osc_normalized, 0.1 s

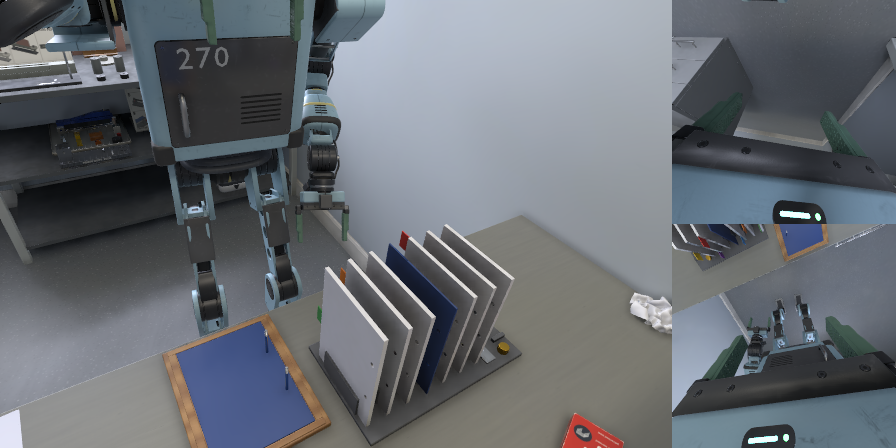R 298 -4 1230, 0 0 -100, 0 -100 0, 110. L 134 194 675, 53 -16 -84, 17 98 -8, 110. Base. Camera 930 -164 1385, -71 35 -61, 40 91 7

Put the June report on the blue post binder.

[0.027, -0.014, -0.045, 0.043, 0.035, -0.111, -1.00, 0.072, 0.011, 0.062, 0.067, -0.017, -0.153, -0.27, 0.001, -0.002, 0.000]
